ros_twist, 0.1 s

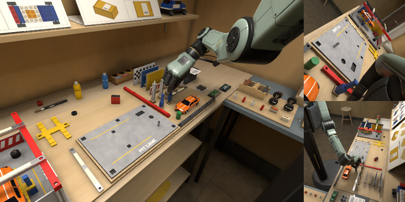R 191 -527 895, 21 -16 -96, 75 66 5, 0, tips 19 42 148, 22 66 150, 8 52 85, -14 49 75. Base. Camera 326 148 1292, -6 -82 -57, -100 2 8

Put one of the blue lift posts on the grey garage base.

twist: {linear: {x: 0.000, y: 0.000, z: 0.000}, angular: {x: 0.00, y: 0.00, z: 0.00}}
gripper: {position: 0.000}
thumb: {thumb_x: 0.000, thumb_y: 0.000, thumb_z: 0.000}
index: {index_x: 0.000, index_y: 0.000, index_z: 0.000}
middle: {middle_x: 0.000, middle_y: 0.002, middle_z: -0.012}
ring: {ring_x: 0.000, ring_y: 0.005, ring_z: -0.018}
cmd_vel: {linear: {x: 0.000, y: 0.000}, angular: {z: 0.00}}
